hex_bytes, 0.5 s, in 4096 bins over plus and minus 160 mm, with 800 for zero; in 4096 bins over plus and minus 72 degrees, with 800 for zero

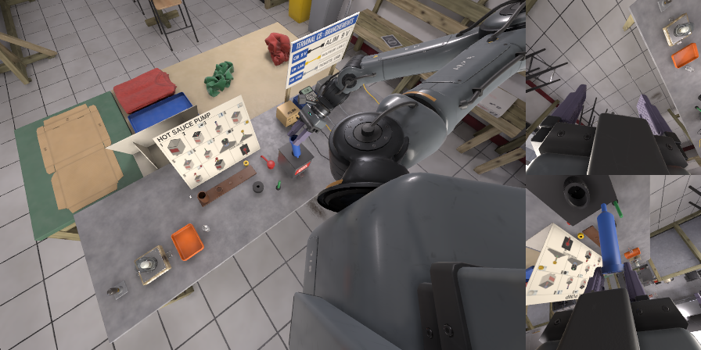R 120 604 428, -57 76 -33, 34 -15 -93, 38. L -326 433 -362, 0 100 0, 19 0 98, 94. Base. Head -79 66. Camera 1717, 0 91 41, 100 0 0

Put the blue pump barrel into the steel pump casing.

96371665D8406CA713B32800800800800800800000800800800800800
